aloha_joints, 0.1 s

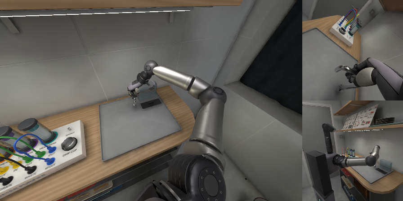R joints 117 76 72 94 -61 -66 -37, 497 -280 1006, 0 1 -100, 63 78 1, 0, tips 13 41 102, 20 42 105, 4 35 100, -9 36 49. Torso joints 735. Base. Head -43 45. Camera 111 -58 1411, 52 -48 -70, -68 -74 0
[2.036, 1.319, 1.251, 1.636, -1.072, -1.156, -0.644, 0.00, 0.013, 0.041, 0.102, 0.020, 0.042, 0.105, 0.004, 0.035, 0.100, -0.009, 0.036, 0.049, 0.735, 0.000, 0.000, 0.000, -0.742, 0.780]

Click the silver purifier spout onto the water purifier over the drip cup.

[2.101, 1.272, 1.277, 1.607, -1.054, -1.229, -0.592, 0.00, 0.019, 0.070, 0.082, 0.014, 0.023, 0.094, 0.003, 0.027, 0.095, -0.009, 0.036, 0.047, 0.735, 0.000, 0.000, 0.000, -0.741, 0.779]
